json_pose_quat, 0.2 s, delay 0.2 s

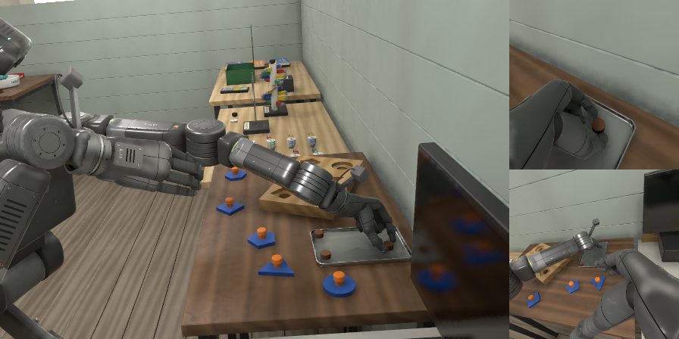R 461 -22 1096, -24 73 -64, 96 29 -2, 96, tips 15 -12 123, 21 106 124, 4 106 125, -13 107 122, -28 104 102. L 804 263 839, 54 -16 -83, -29 -96 0, 18, tips 15 -24 124, 15 -70 126, 7 -43 74, -10 -41 66, -21 -39 59. Camera 878 -621 1377, -36 85 -38, 93 35 -8
{"right": {"position": [0.461, -0.022, 1.096], "rotation": [0.349, -0.543, -0.723, -0.246], "gripper": 0.096, "thumb": [0.015, -0.012, 0.123], "index": [0.021, 0.106, 0.124], "middle": [0.004, 0.106, 0.125], "ring": [-0.013, 0.107, 0.122], "little": [-0.028, 0.104, 0.102]}, "left": {"position": [0.804, 0.263, 0.839], "rotation": [0.043, 0.946, -0.142, 0.290], "gripper": 0.018, "thumb": [0.015, -0.024, 0.124], "index": [0.015, -0.070, 0.126], "middle": [0.007, -0.043, 0.074], "ring": [-0.010, -0.041, 0.066], "little": [-0.021, -0.039, 0.059]}}

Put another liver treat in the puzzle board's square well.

{"left": {"gripper": 0.005, "thumb": [0.015, -0.033, 0.123], "index": [0.015, -0.059, 0.124], "middle": [0.007, -0.043, 0.071], "ring": [-0.010, -0.041, 0.064], "little": [-0.021, -0.039, 0.057]}}
